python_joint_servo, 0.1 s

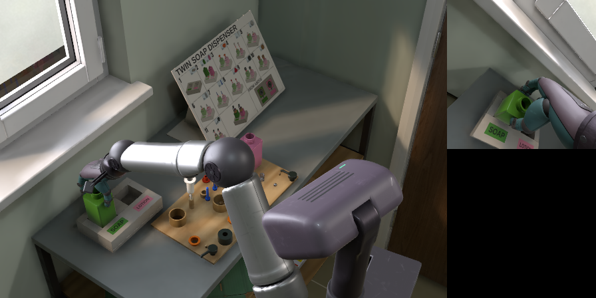R joints 28 38 14 81 -8 23 -5, 676 -182 133, 3 -4 -100, 99 -17 4, 52, tips 16 13 125, 24 80 125, 6 79 125, -10 43 56, -22 41 51. Torso joints 607. Base. Camera -155 716 1354, 34 -66 -67, -89 -45 -1
arm.servo_j([0.490, 0.661, 0.241, 1.408, -0.147, 0.406, -0.079])
arm.gripper.move(0.052)
arm.move_thumb(0.016, 0.013, 0.125)
arm.move_index(0.024, 0.080, 0.125)
arm.move_middle(0.006, 0.079, 0.125)
arm.move_ring(-0.010, 0.043, 0.056)
arm.move_little(-0.022, 0.041, 0.051)
torso.move(0.607)
base.move(0.000, 0.000, 0.000)

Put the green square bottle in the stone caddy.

arm.servo_j([0.520, 0.701, 0.270, 1.351, -0.122, 0.470, -0.099])
arm.gripper.move(0.037)
arm.move_thumb(0.017, 0.031, 0.122)
arm.move_index(0.023, 0.071, 0.124)
arm.move_middle(0.006, 0.070, 0.123)
arm.move_ring(-0.010, 0.042, 0.056)
arm.move_little(-0.021, 0.041, 0.052)
